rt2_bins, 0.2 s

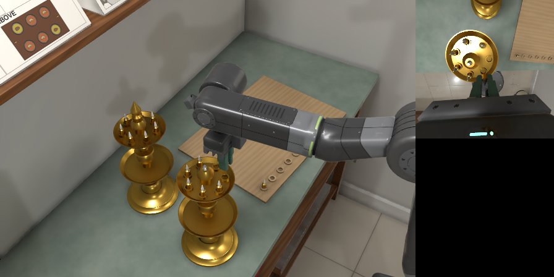R 566 -98 1131, 0 0 -100, -18 -98 0, 12. Base. Camera 346 550 1912, 26 -65 -72, -94 -34 -4

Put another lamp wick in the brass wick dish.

0 129 131 120 128 128 128 255 128 128 128
